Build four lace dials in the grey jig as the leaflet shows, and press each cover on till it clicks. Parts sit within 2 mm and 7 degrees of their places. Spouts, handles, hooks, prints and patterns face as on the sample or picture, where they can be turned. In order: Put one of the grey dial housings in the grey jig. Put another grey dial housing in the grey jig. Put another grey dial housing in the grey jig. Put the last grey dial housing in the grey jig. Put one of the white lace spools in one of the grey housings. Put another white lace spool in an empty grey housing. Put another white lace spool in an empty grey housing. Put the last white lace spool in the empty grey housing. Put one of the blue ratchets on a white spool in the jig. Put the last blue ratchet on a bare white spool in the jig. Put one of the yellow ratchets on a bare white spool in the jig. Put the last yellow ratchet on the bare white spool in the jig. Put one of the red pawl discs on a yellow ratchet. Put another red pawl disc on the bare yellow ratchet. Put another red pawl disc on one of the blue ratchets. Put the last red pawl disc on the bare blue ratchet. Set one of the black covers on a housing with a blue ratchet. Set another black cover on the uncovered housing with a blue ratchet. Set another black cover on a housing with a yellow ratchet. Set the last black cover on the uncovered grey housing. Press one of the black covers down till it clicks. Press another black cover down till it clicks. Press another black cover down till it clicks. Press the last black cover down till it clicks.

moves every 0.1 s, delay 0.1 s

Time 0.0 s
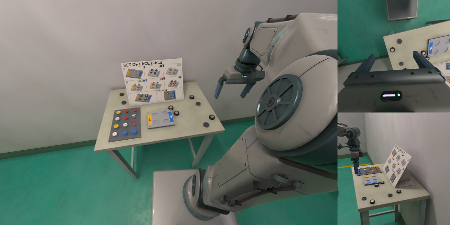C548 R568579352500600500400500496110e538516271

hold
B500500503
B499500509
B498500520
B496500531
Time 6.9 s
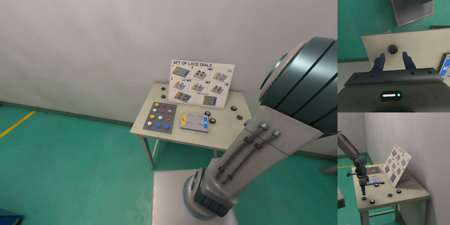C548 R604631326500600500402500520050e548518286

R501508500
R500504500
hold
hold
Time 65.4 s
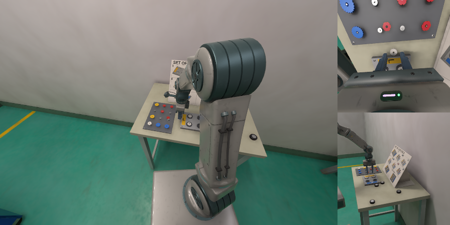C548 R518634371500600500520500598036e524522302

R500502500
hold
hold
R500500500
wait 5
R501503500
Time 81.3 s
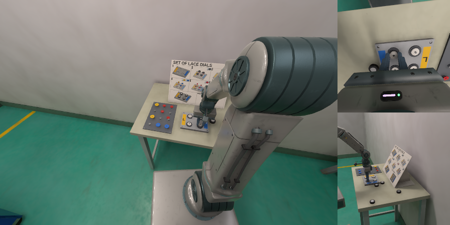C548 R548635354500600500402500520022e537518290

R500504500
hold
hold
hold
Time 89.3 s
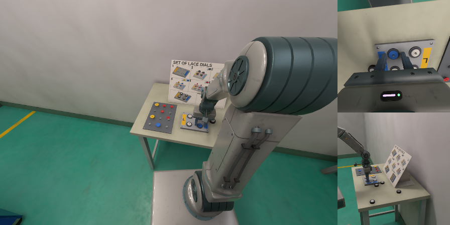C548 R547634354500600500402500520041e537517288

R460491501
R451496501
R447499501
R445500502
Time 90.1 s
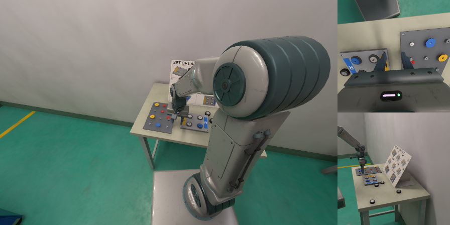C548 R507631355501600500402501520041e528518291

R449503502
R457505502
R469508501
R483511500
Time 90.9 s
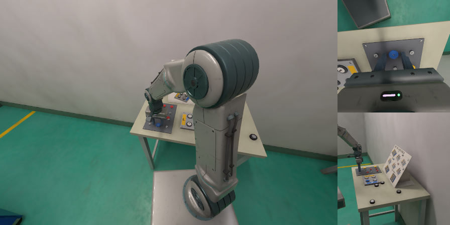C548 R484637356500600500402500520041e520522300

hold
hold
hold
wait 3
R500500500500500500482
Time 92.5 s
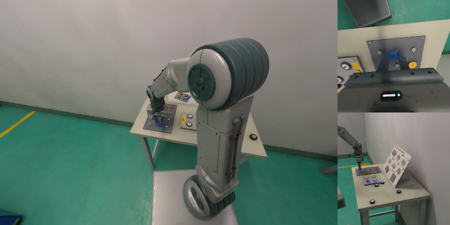C548 R490631357500600500402500520028e525520295

R549497511
R551499512
R551500511
R551500511
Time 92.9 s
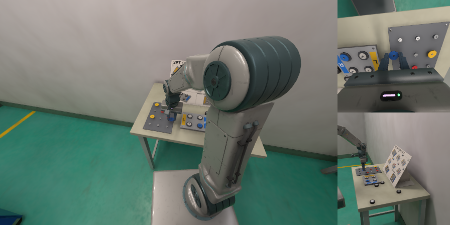C548 R510629361500600500402500520028e530519294

R551500511
R551500511
R551500511
R551500511
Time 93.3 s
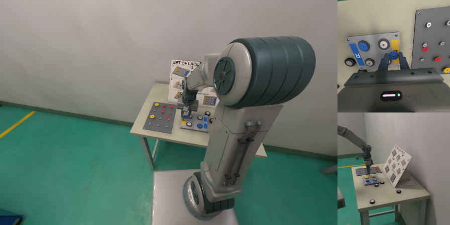C548 R531629366500600500402500520028e534519296

R547502510
R539504508
R526507505
R513509503
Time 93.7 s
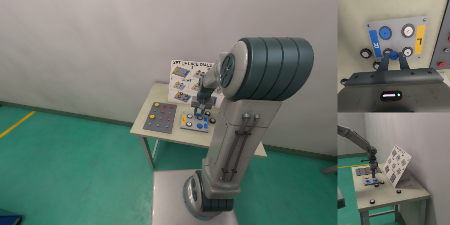C548 R549630369500600500402500520028e538521300

R504508501
R500505500
hold
R500500500
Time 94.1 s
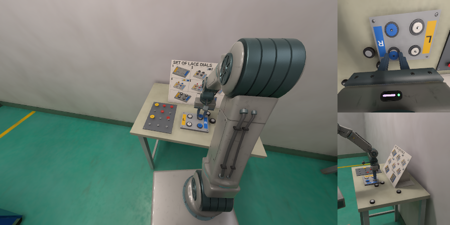C548 R551633370500600500402500520028e538521302

R500500500
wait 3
R500503500
R501506500
R501507500
R500506500e496502505
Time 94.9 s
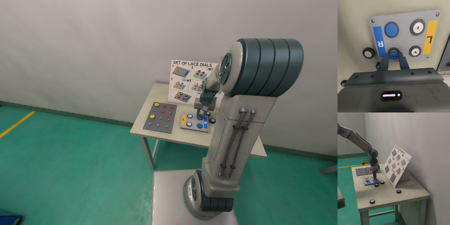C548 R551635370500600500402500520028e538522303

R500504500
R500503500
hold
hold
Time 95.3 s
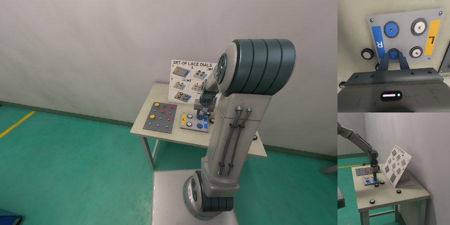C548 R551636370500600500402500520028e537522304

hold
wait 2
R500500500500500500514
hold
hold
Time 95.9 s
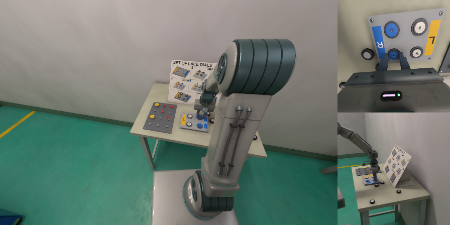C548 R551636370500600500402500520042e537522304

hold
R499497500
R497490500
R487486501
R473486501
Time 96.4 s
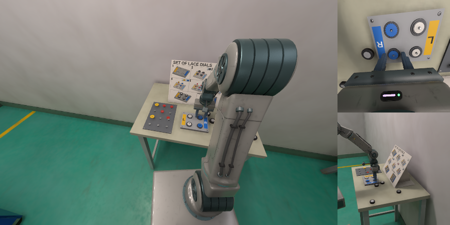C548 R550634370500600500402500520042e537521302

R459491502
R449496501
R444499502
R443500502
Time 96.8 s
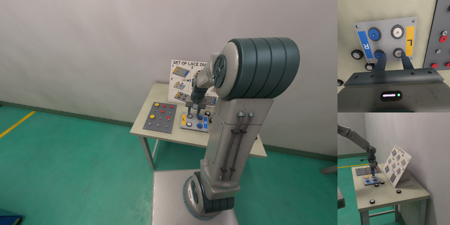C548 R533631371500600500402500520042e532521300

R443500501
R443500501
R443500501
R444500501
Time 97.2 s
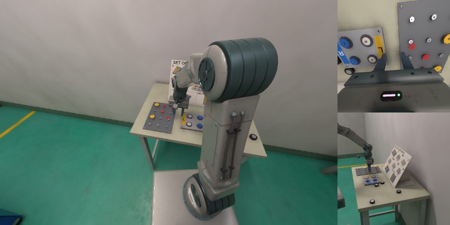C548 R509631371500600500402500520042e525522303

R444500502
R444501502
R448503501
R455505501
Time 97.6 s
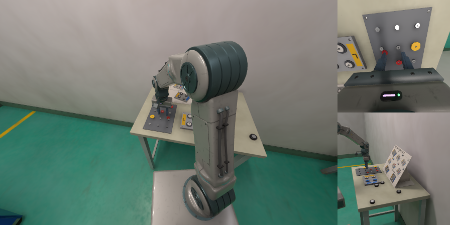C548 R486631372500600500402500520042e517525307

R468507501
R482511501
R493512500
R498510500
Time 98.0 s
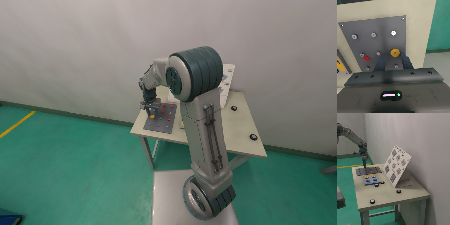C548 R474634373500600500402500520042e512528311

R500507500
R500504500
hold
hold
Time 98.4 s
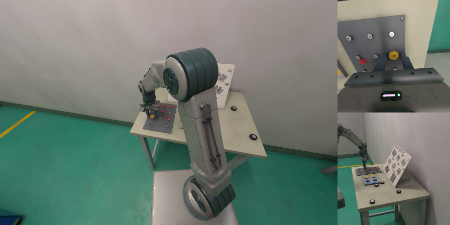C548 R474637373500600500402500520042e511529311

hold
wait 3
R500500500500500500482
hold
hold
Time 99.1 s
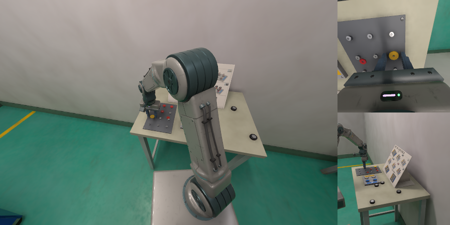C548 R474637373500600500402500520027e511529311

hold
R501496500
R502490500
R509484498
R522482494
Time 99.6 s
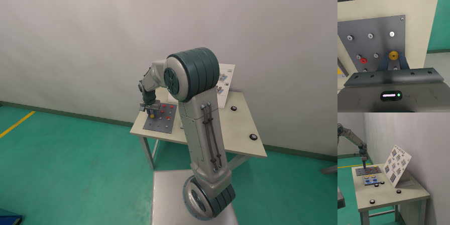C548 R474634373500600500402500520027e513527309

R536484491
R546491488
R551497487
R552499486
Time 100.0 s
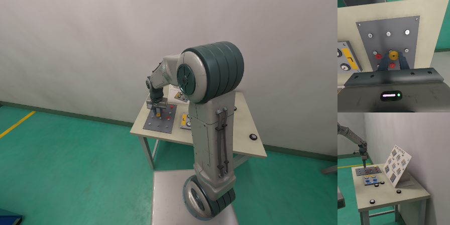C548 R490629368500600500402500520027e522522301

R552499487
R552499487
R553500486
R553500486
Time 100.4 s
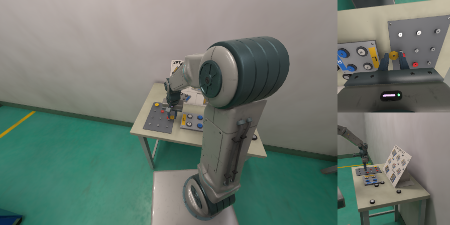C548 R511629363500600500402499520027e530519293

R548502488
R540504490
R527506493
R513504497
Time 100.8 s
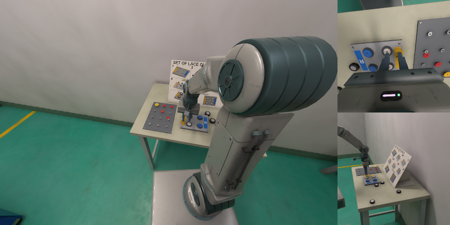C548 R530630358499600500402499520024e534518289

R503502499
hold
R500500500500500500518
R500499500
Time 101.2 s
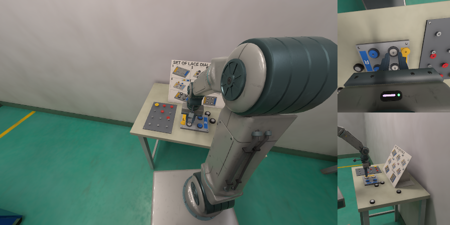C548 R532631357500600500402500520024e534518289

R500498500
R500496500
R500495501
R498496501500495500500
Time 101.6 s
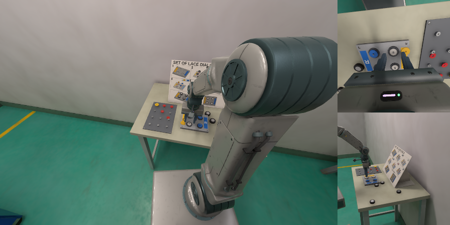C548 R532630357500600500402500520042e534517288

R496498501500488500500
R494499501500483500500
R493500502500481500500
R492501502500480500500
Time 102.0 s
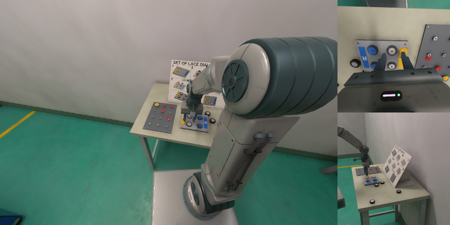C548 R530629358500600500400500502042e534518289

R492501502500480500500
R493501501500480500500
R493501501500480500500
R493502502500480500500
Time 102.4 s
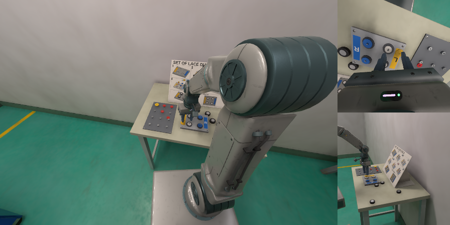C548 R527630358500600500404500473042e533518290

R492502502500481500500
R493503502500482500500
R493503501500483500500
R495505501500486500500
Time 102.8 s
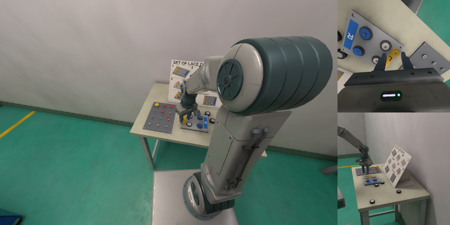C548 R524631359500600500415500448042e532518291

R497506501500490500500
R499506500500495500500
R500505500
R500504500
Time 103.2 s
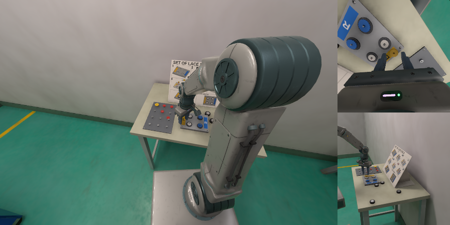C548 R522633359500600500422500438042e532519293

R500503500
hold
hold
R500500500
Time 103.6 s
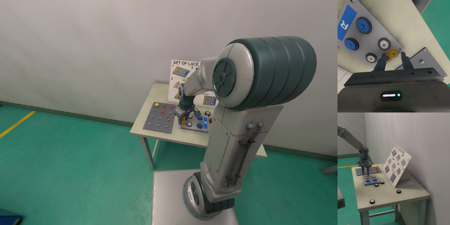C548 R522634359500600500422500438042e532519294

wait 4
R500503500
R499506501
R499508501
R500507500
R500505500
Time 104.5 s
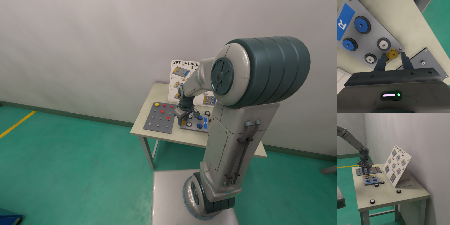C548 R522637360500600500422500438042e532519296

hold
R500501500
hold
hold
hold
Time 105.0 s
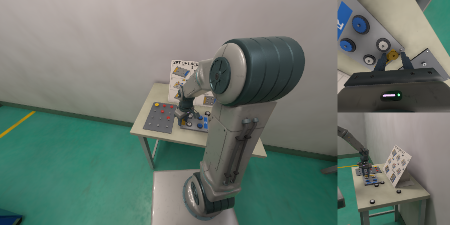C548 R522638360500600500422500438042e531519296

hold
R500500500500500500480
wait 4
R500498500
R500496500
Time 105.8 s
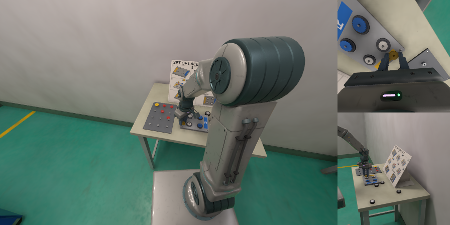C548 R522637360500600500422500438027e532519296

R500495500
R500494500
R501493500500501500500
R501492500500503500500
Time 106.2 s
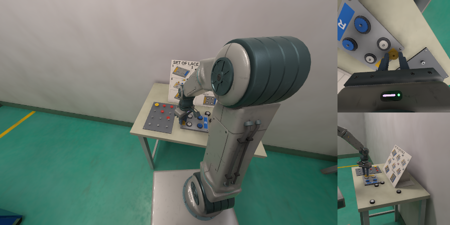C548 R522635360500600500421500438027e532519294

R502492500500505500500
R503492499500507500500
R504492499500509500500
R505493499500512500500
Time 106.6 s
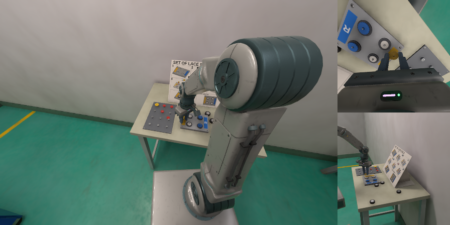C548 R523632359500600500416500446027e532518292

R505494499500514500500
R506495499500515500500
R507496499500517500500
R508498498500519500500
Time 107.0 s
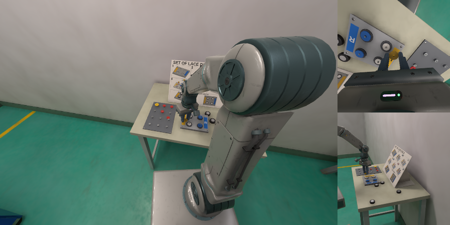C548 R526629359500600500406500466027e533518290

R508499498500520500500
R508500498500519500500
R508501498500519500500
R508502498500519500500
